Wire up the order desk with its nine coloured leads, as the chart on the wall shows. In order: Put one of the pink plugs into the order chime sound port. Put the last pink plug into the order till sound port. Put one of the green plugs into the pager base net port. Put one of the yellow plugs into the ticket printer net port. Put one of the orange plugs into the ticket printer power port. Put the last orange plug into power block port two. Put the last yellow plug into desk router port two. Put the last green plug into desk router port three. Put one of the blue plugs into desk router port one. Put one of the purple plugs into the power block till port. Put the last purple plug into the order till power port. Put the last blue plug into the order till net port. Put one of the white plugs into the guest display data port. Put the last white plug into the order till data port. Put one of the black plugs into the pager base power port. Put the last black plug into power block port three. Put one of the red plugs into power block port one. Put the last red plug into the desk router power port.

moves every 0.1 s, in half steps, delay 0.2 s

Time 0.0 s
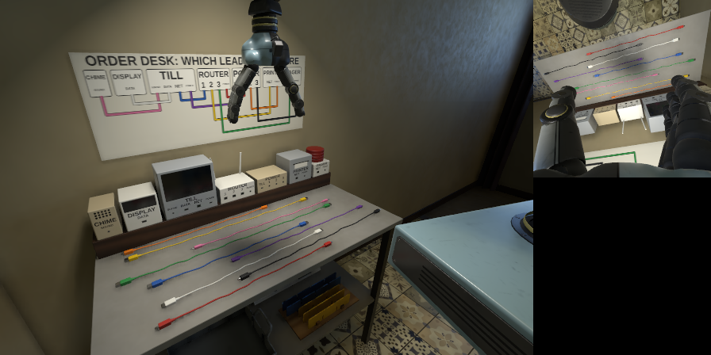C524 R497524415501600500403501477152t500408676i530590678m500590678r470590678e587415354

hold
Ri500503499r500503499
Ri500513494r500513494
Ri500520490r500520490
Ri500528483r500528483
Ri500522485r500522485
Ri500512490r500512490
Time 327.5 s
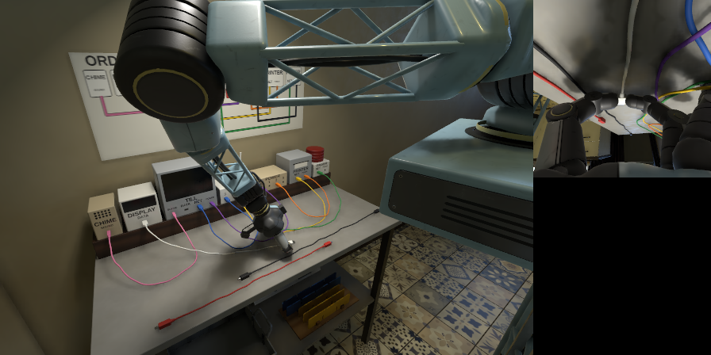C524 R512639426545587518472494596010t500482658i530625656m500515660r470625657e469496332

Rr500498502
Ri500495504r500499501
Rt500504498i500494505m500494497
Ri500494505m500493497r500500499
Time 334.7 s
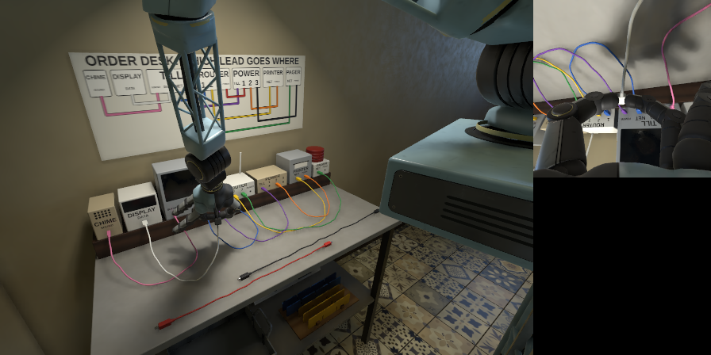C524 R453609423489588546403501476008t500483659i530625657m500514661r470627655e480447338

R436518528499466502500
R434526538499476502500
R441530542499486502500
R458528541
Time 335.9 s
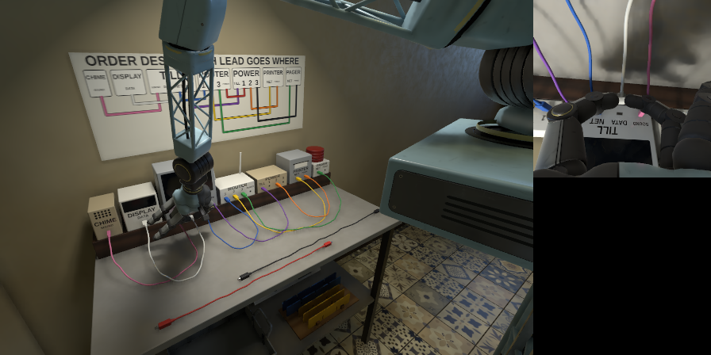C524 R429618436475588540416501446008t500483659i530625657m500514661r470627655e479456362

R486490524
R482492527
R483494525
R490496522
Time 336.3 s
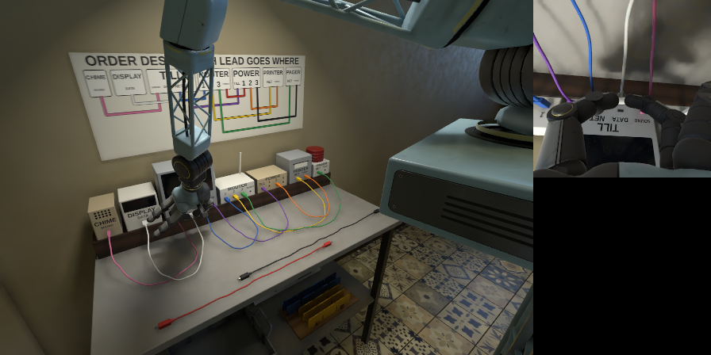C524 R428617439476588540416501446008t500483659i530625657m500514661r470627655e479456364

R494498515
R497500505499498502500
R497500501
R498498503
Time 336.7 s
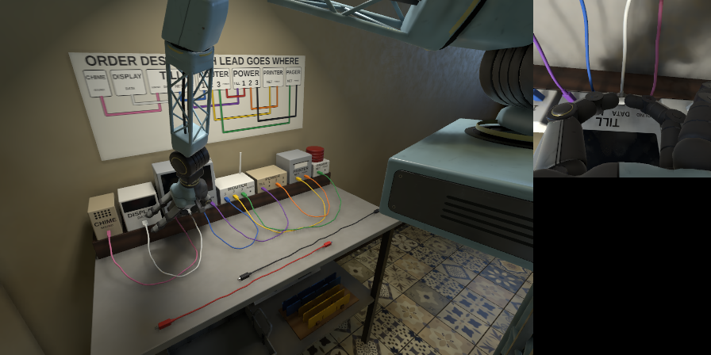C524 R425616444476588540416501446008t500483659i530625657m500514661r470627655e480457367

hold
R499500502
hold
hold
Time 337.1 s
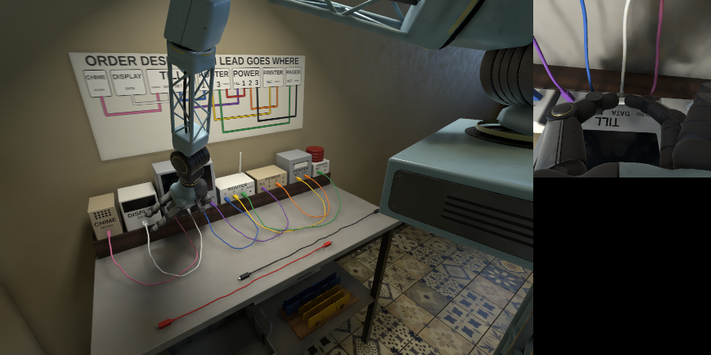C524 R425616444475588539416500445008t500483659i530625657m500514661r470627655e480457369

R498500503
hold
R500500504
hold
hold
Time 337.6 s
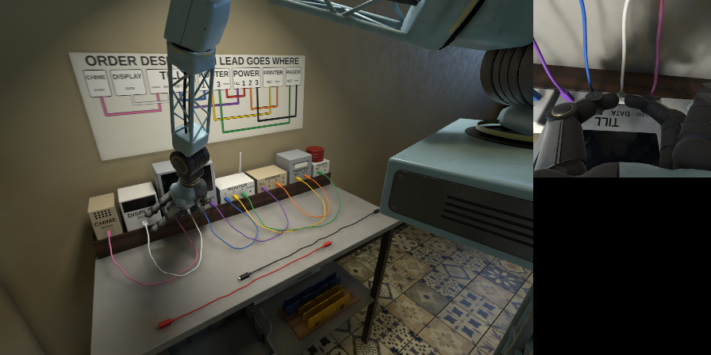C524 R424616444475588539416500445008t500483659i530625657m500514661r470627655e480457369

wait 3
R498498503
hold
R501500503
R501502503
hold
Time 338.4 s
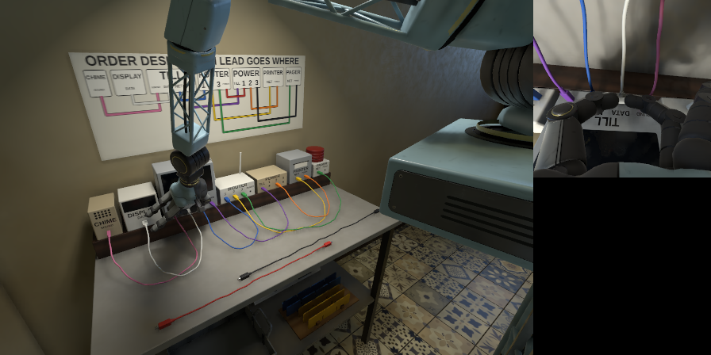C524 R424616444475588539416500445008t500483659i530625657m500514661r470627655e480457369

hold
R499498502
hold
hold
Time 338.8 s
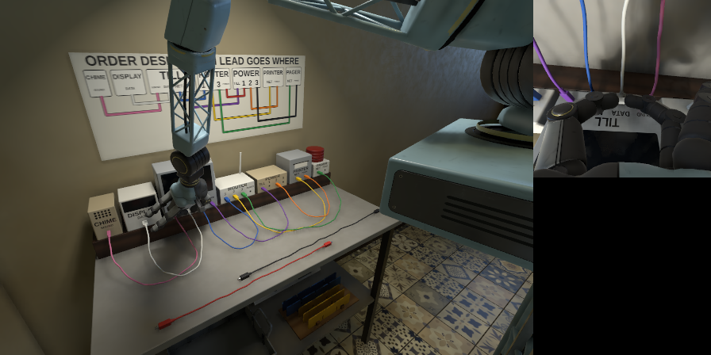C524 R425616444475588539416500445008t500483659i530625657m500514661r470627655e480457369

hold
R491498516
R485496526
R486496524
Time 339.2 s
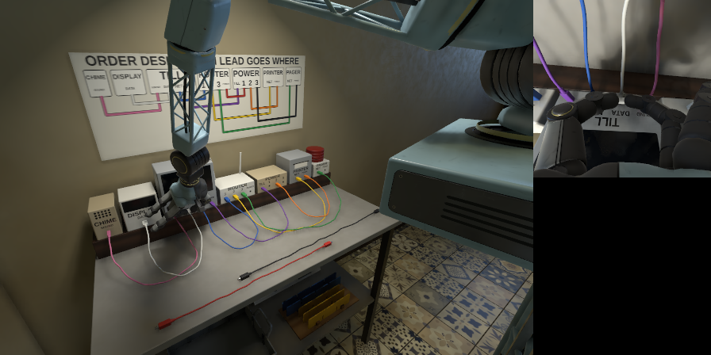C524 R424616444475588539416500445008t500483659i530625657m500514661r470627655e480457369

R491498516
hold
hold
R494498510502500501500t500510494i500501499m500484491
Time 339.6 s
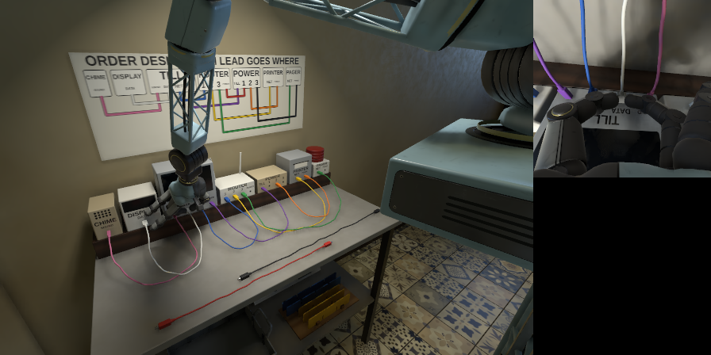C524 R423616446475589539416501445008t500483659i530625657m500514661r470627655e480458371

R495498509t500499500i500501500m500499500
R497498505m500501500
R502498501t500499500
R508490491t500498500i500500501m500501500
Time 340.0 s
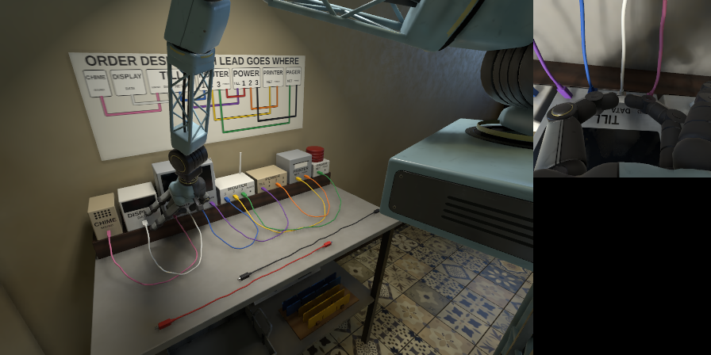C524 R423616447475588540416501445008t500482659i530625657m500514661r470627655e480458370

R515478478t500498500i500498503m500501499
R530464455t500495500i500499501m500505499
R552458442500502500500t500497499m500504499r500499501
R577466459500504500500r500498501
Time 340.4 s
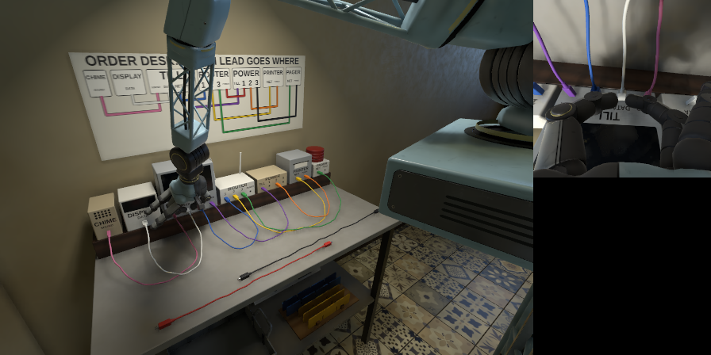C524 R425613444475588540416501445011t500481659i530624658m500515661r470627655e481455369

R599482488500508500500t500500499i500501499r500498502
R610496510500514500500r500499501
R609498514498520499500
R608498516498524499500
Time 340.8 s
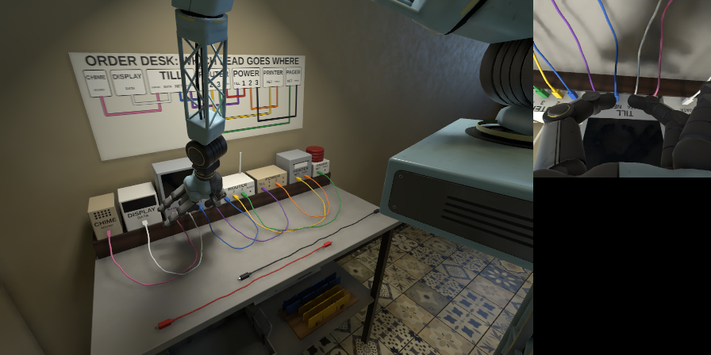C524 R443607437476588541414500449017t500479658i530624657m500519660r470625656e485443364

R608500520500526500500
R609500523500528500500
R607500522500530500500e513490526
R607502522500532500500e513492530
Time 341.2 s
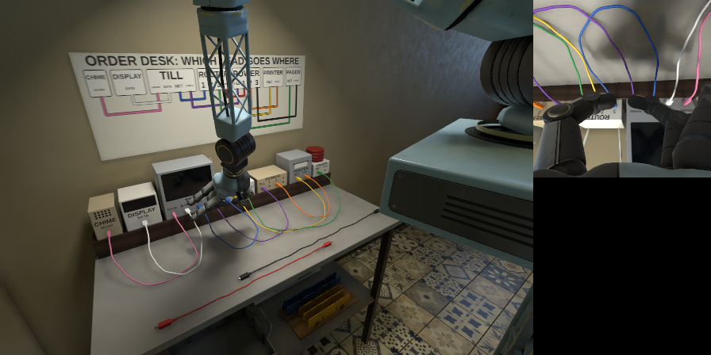C524 R466607440482588544407499464017t500479658i530625657m500519660r470624657e488439368

R606502524500532500500e511496529
R606502524499534502500e509500528
R606502524499536502500e511498529
R606502524500536500500m500499500e512502535
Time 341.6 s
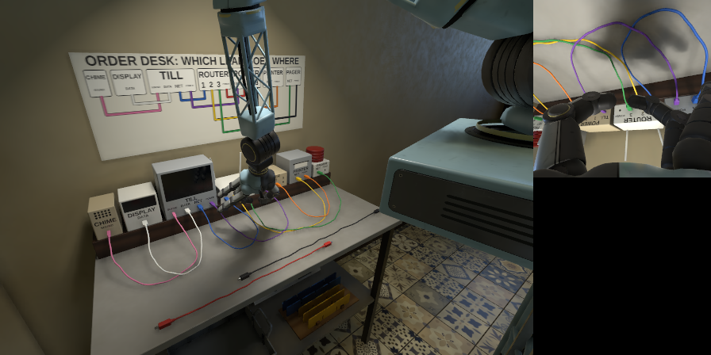C524 R489607445492588547401498487017t500479658i530625657m500519660r470624657e491437374

R605502526502536501500
R605502526502536501500
R605504526500536500500
R605504526500536500500
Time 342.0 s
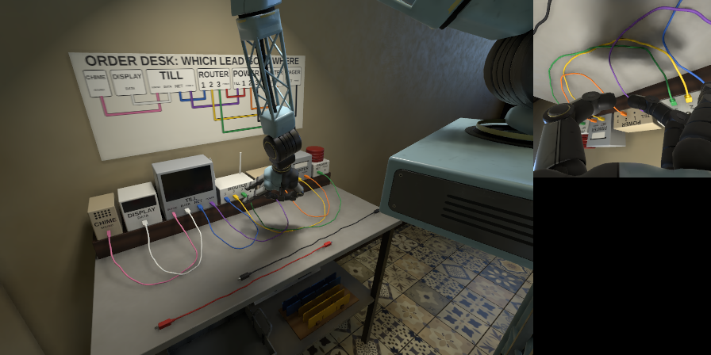C524 R511607450503588548401496514016t500479658i530625657m500518660r470624657e494437383

R607502527500536500500
R607502527500536500500
R607504527502536501500
R607506527502534501500
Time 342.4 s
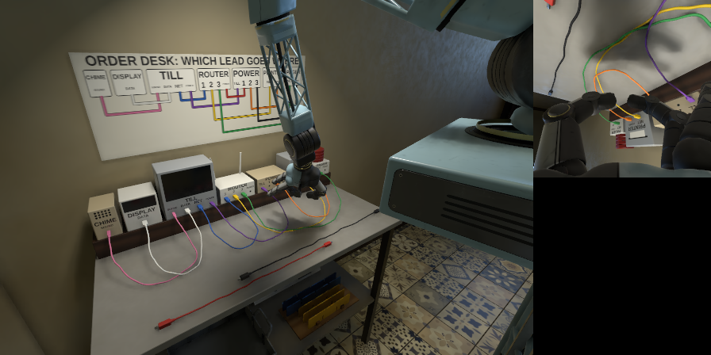C524 R534608456515588545408495539016t500479658i530625657m500518660r470624657e499438394

R606506528500532500500
R604506527500532500500
R604508527502530501500e556510571
R605508526502528501500e562510572
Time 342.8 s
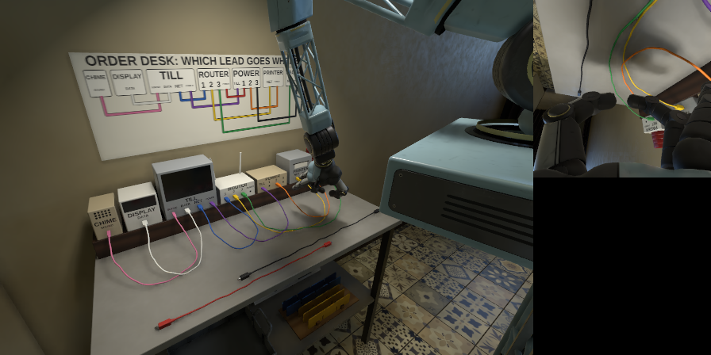C524 R557609461525588541421494561016t500479658i530625657m500518660r470624657e507439408

R607510527500526500500e566512570
R607512527500522500500e569514569
R605516526500520500500e573518569
R605520526500514500500
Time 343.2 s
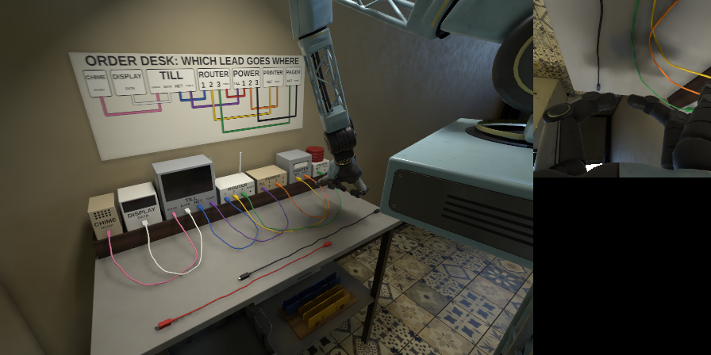C524 R580611467533588536435493575016t500479658i530625657m500518660r470624657e520442423

R602524526500510500500
R594530521
R580534518
R555536513
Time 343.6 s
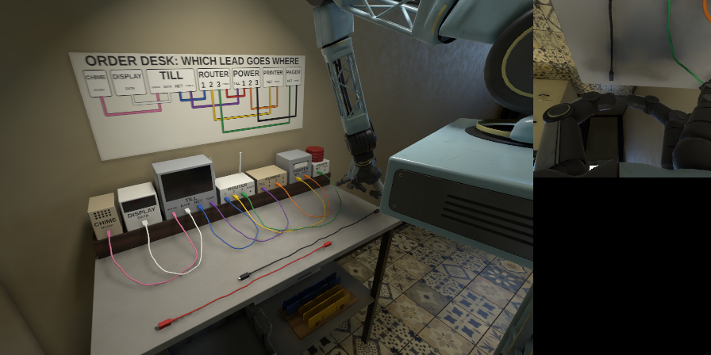C524 R602616472536588532442494582016t500479658i530625657m500518660r470624657e537446438

R531534506
R510520503
hold
hold
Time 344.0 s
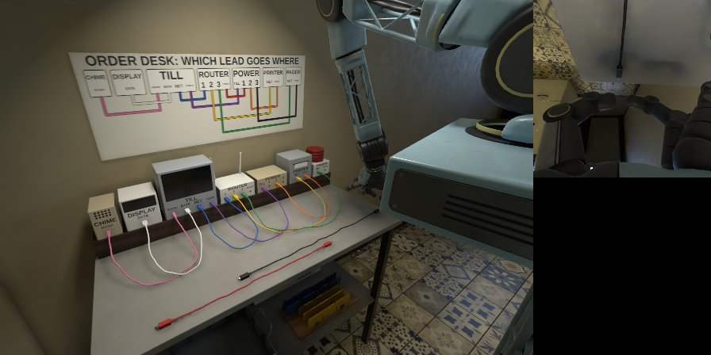C524 R612624474536588532442494581016t500479658i530625657m500518660r470624657e549453447

hold
R499514497
R498528496501502498500
R496536495501504498500
R494538494
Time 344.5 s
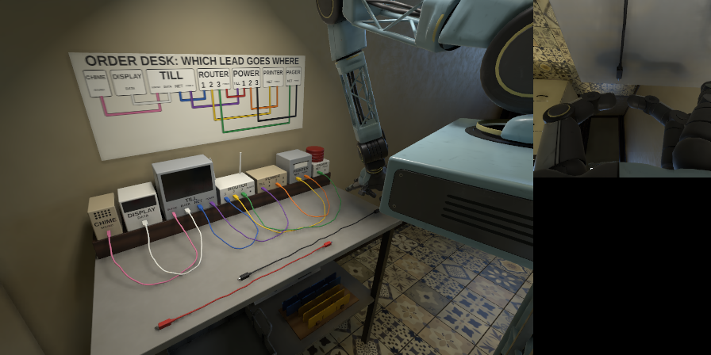C524 R612625474536588532442493581016t500479658i530625657m500518660r470624657e549455448

R496540495500502500500
R499540497
R500534500
R500528500
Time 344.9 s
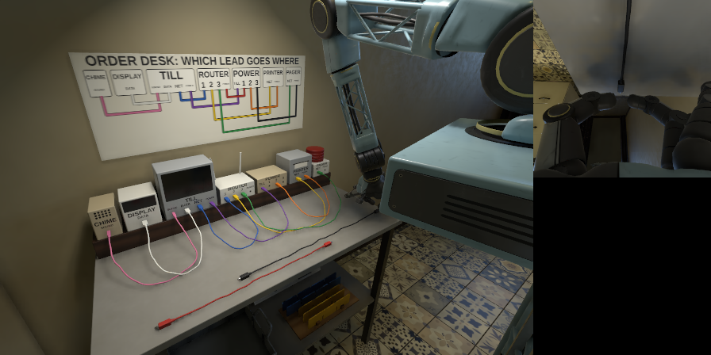C524 R611633473537587532444494583016t500479658i530625657m500518660r470624657e546464450

R501520498
R500512500
hold
hold
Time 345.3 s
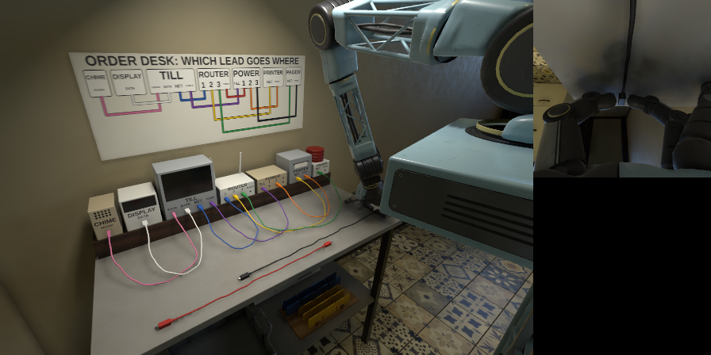C524 R611639473537587532444494583016t500479658i530625657m500518660r470624657e546470451

R498500499t500502500m500498500
R497498498t500505500m500495500
hold
Rt500504500m500495500
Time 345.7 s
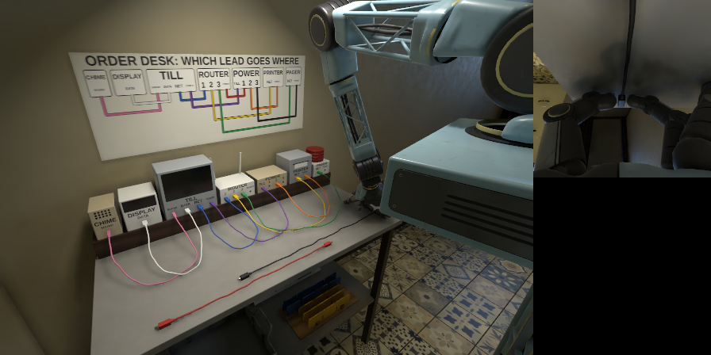C524 R611640473537587532444493583015t500479658i530625657m500517660r470624657e546470451

Rt500504500m500495500
Rt500499500m500499500
Rt500504497i500496503m500491495r500498501
Ri500493506m500491494r500496504
Rt500504498i500493506m500494497r500496504
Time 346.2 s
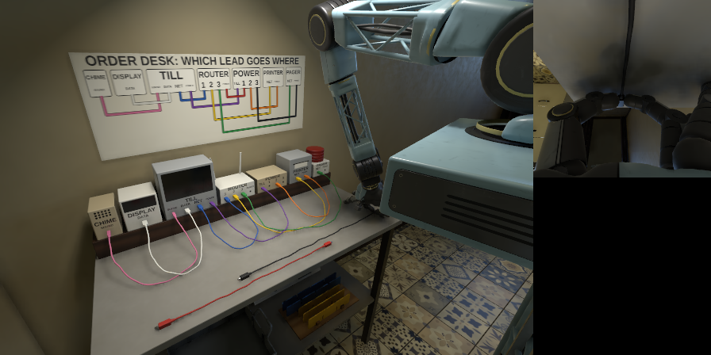C524 R610639473537587532444494583007t500483658i530625657m500513661r470624657e545470451

hold
Rt500504498i500493506
Rt500505498m500493497
Rt500505497m500492496r500501499
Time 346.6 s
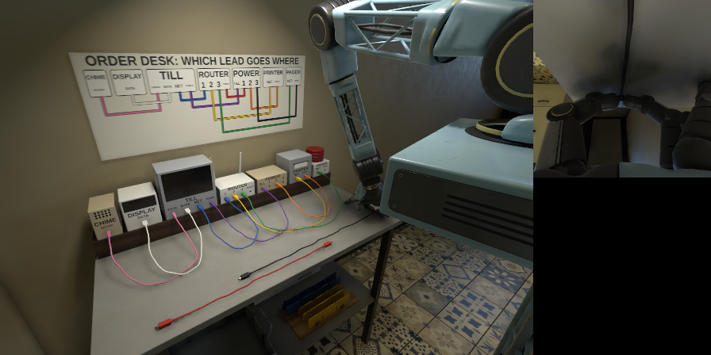C524 R610639473537587532444493583005t500483658i530621660m500512660r470618663e546470451

Rt500506497i500495504m500491496r500501499
hold
Rt500507496m500490494r500501499
Rt500508496i500495504m500489494
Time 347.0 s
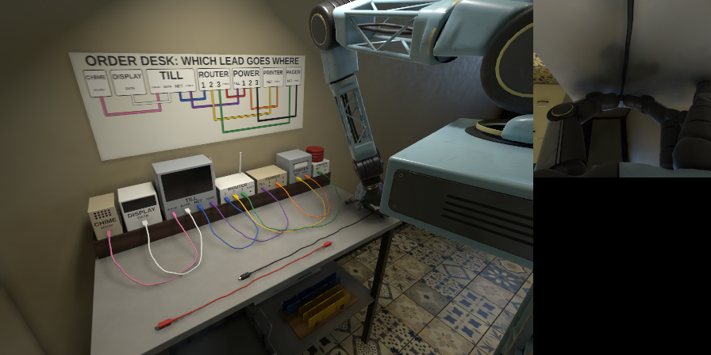C524 R610639473537587532444493583005t500484658i530621661m500512660r470616665e546470451

Ri500494504m500488493
hold
Rt500509495i500493505m500486492r500502498
Ri500492506
Rt500510494m500485491r500502498
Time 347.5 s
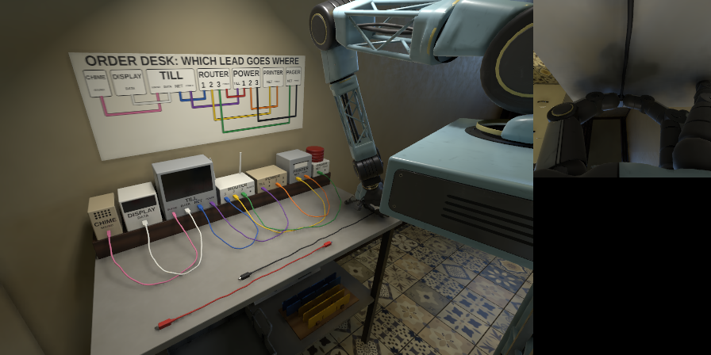C524 R610639473537587532444493583004t500484658i530620661m500512660r470614666e546470451

hold
Rt500511493m500484490r500504497
hold
Rt500512493i500492506m500482489r500504497
hold
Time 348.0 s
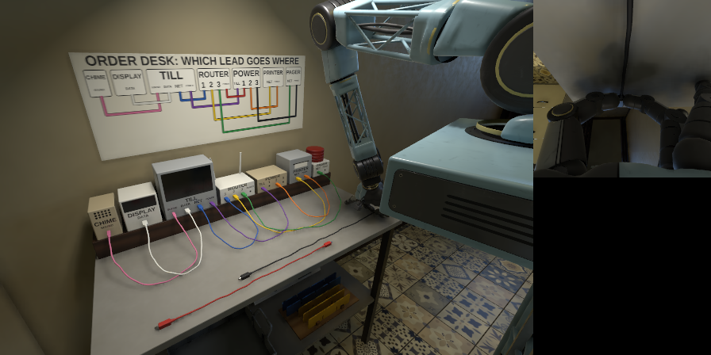C524 R610639473536587533444492583004t500484658i530619662m500512660r470610669e547470452

Rt500513492m500481488r500502498
hold
Rm500479487r500502498
Rt500514491
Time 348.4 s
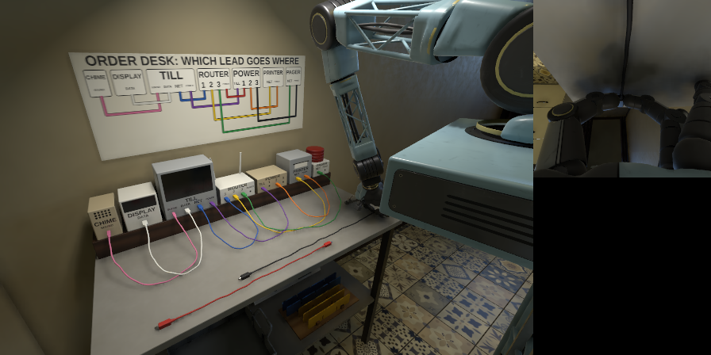C524 R610639473536587533444492583004t500484658i530619662m500512660r470609669e547470452

Rm500478486r500504497
hold
Rt500515490m500477485
hold
Rt500516489m500476483r500504497
hold
Rt500517488m500474482r500503498
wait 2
Rt500518488m500473481r500503498
hold
